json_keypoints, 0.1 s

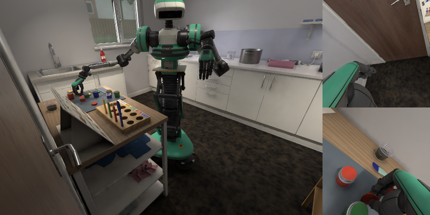R 326 -709 904, 0 -1 -100, 86 -51 1, 1, tips 15 38 124, 24 54 125, 6 54 126, -10 40 61, -21 39 56. L 420 267 1128, 0 0 -100, -100 0 0, 96, tips 15 12 123, 21 -106 124, 4 -106 125, -13 -107 122, -28 -104 102. Base. Camera 1271 239 1347, -86 -22 -46, -23 97 -3
{"right": {"points": [325.6, -708.5, 1024.1, 317.0, -704.2, 904.0, 334.8, -714.8, 904.1], "thumb": [15.4, 38.5, 124.2], "index": [24.1, 54.4, 125.3], "middle": [6.2, 53.9, 125.6], "ring": [-9.7, 40.2, 61.3], "little": [-20.6, 39.2, 55.6]}, "left": {"points": [419.7, 267.2, 1247.8, 361.6, 266.8, 1127.9, 477.6, 266.8, 1127.8], "thumb": [15.0, 12.0, 123.1], "index": [21.1, -105.7, 124.2], "middle": [4.0, -106.2, 125.3], "ring": [-12.6, -106.9, 121.5], "little": [-28.2, -104.4, 102.2]}, "base": [0.0, 0.0, 0.000]}

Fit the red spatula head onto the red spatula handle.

{"right": {"points": [327.2, -705.2, 1051.7, 318.9, -701.2, 931.7, 336.1, -711.4, 931.8], "thumb": [18.0, 58.9, 116.2], "index": [21.8, 44.6, 121.3], "middle": [5.3, 43.1, 120.4], "ring": [-9.7, 40.3, 59.2], "little": [-20.7, 39.2, 54.2]}, "left": {"points": [419.8, 267.4, 1247.8, 361.7, 267.0, 1127.8, 477.7, 267.0, 1127.7]}, "base": [0.1, -0.1, 0.000]}
